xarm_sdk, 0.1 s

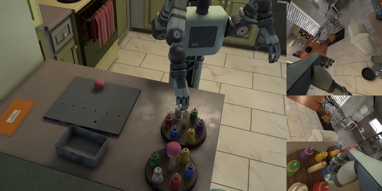R 587 -198 151, -1 0 -100, 100 4 -1, 25, tips 12 21 104, 20 58 105, 6 58 105, -8 34 55. L 447 169 280, 0 0 -100, -96 -29 0, 81, tips 13 10 103, 18 -89 104, 3 -89 105, -11 -90 102. Base. Camera 1383 -436 910, -75 7 -66, 9 100 0
right.set_servo_cartesian([587.3, -198.2, 150.8, -179.7, -0.2, 92.5])
right.set_gripper_position(259)
right.move_thumb(12.3, 20.9, 104.2)
right.move_index(19.8, 57.9, 105.2)
right.move_middle(5.5, 58.1, 105.2)
right.move_ring(-8.4, 33.5, 55.0)
left.set_servo_cartesian([446.8, 168.6, 280.2, 179.9, -0.2, -73.0])
left.set_gripper_position(850)
left.move_thumb(12.6, 10.3, 103.3)
left.move_index(17.7, -89.0, 104.3)
left.move_middle(3.4, -89.5, 105.3)
left.move_ring(-10.6, -90.1, 102.1)
base.move(0.0, 0.0, 0.0)

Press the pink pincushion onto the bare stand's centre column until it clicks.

right.set_servo_cartesian([555.8, -235.0, 150.2, -179.6, -0.2, 89.0])
right.set_gripper_position(462)
right.move_thumb(12.3, 9.9, 104.2)
right.move_index(19.8, 68.9, 105.2)
right.move_middle(5.5, 69.1, 105.2)
right.move_ring(-8.5, 33.5, 55.6)
left.set_servo_cartesian([446.4, 168.2, 280.2, 180.0, -0.2, -73.0])
